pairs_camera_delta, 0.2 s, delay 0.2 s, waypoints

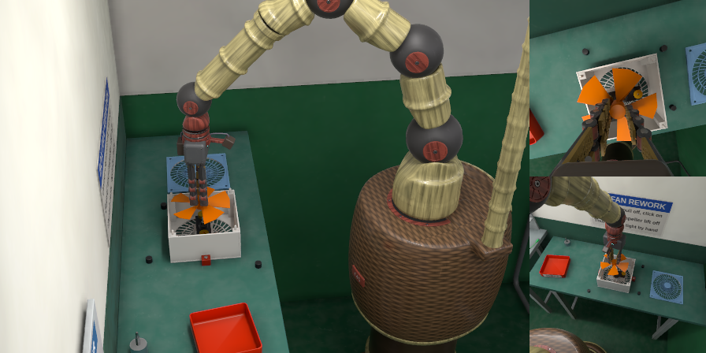R -165 45 1963, 0 81 58, 6 -58 81, 26. Base. Camera 1344, 0 -81 -59

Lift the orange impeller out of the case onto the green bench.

position x=-18 y=+50 z=-81 rotation rx=+0.1 ry=+33.1 rz=+23.5 grip=-9 | base forward=+0 left=-1 turn_left=+0.0
